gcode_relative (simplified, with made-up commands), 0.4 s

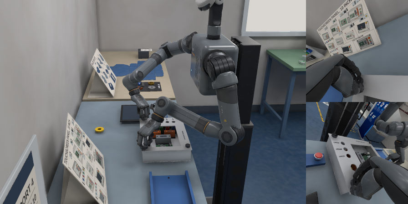R 384 -158 96, 2 0 -100, -58 81 -1, 20, tips 17 28 124, 25 65 125, 6 64 125, -13 40 66. L 385 152 96, -1 -1 -100, -82 -57 1, 20, tips 17 -28 124, 25 -65 125, 6 -64 125, -13 -40 67. Base. Camera 451 1497 928, -7 -91 -41, -100 7 1

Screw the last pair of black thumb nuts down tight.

T1 G91 G1 X-0.6 Y0.9 Z-2.2 A-0.1 B0.0 C11.3 S1.4
T1 M100 (thumb) 1.4 11.1 -3.0
T1 M100 (index) -0.2 -4.5 -0.9
T1 M100 (middle) 0.0 -3.8 -2.2
T1 M100 (ring) 0.2 0.0 -3.1
T2 G91 G1 X-1.1 Y-0.1 Z-1.5 A-0.1 B0.2 C11.6 S2.2
T2 M100 (thumb) 0.6 -10.4 -2.9
T2 M100 (index) 0.6 2.7 -1.9
T2 M100 (middle) 0.0 2.7 -2.2
T2 M100 (ring) 0.0 0.0 -3.1
